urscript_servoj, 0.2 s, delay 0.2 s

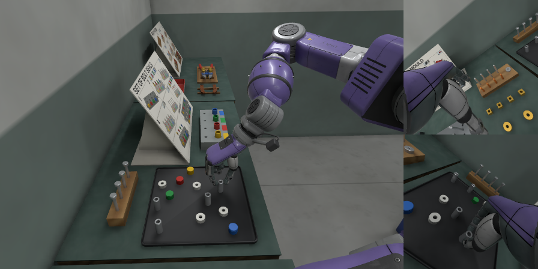R joints -41 122 55 131 43 -58 84, 479 -175 42, 0 0 -100, 99 10 0, 5, tips 15 32 124, 15 61 126, 6 44 74, -10 40 66. L joints 134 76 -75 136 79 -88 60, 430 238 232, 0 0 -100, -100 0 0, 96, tips 15 12 123, 21 -106 124, 4 -106 125, -13 -107 122. Torso joints 346. Base. Camera 528 326 516, 0 -84 -54, -100 1 -1
servoj([-0.7193, 2.1354, 0.9560, 2.2778, 0.7470, -1.0188, 1.4696]) # right
rq_move(241) # right
set_thumb([0.015, 0.032, 0.124]) # right
set_index([0.015, 0.061, 0.126]) # right
set_middle([0.006, 0.044, 0.074]) # right
set_ring([-0.010, 0.040, 0.066]) # right
servoj([2.3462, 1.3201, -1.3131, 2.3784, 1.3822, -1.5354, 1.0484]) # left
rq_move(0) # left
set_thumb([0.015, 0.012, 0.123]) # left
set_index([0.021, -0.106, 0.124]) # left
set_middle([0.004, -0.106, 0.125]) # left
set_ring([-0.013, -0.107, 0.122]) # left
set_torso([0.346])
set_base([0.000, 0.000, 0.0000])

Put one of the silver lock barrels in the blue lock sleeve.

servoj([-0.6406, 2.0725, 0.9488, 2.2953, 0.8295, -1.0127, 1.3828]) # right
rq_move(255) # right
set_thumb([0.016, 0.043, 0.122]) # right
set_index([0.018, 0.050, 0.122]) # right
set_middle([0.006, 0.044, 0.071]) # right
set_ring([-0.010, 0.040, 0.063]) # right
servoj([2.3468, 1.3197, -1.3127, 2.3794, 1.3826, -1.5362, 1.0496]) # left
set_base([0.000, 0.000, 0.0001])
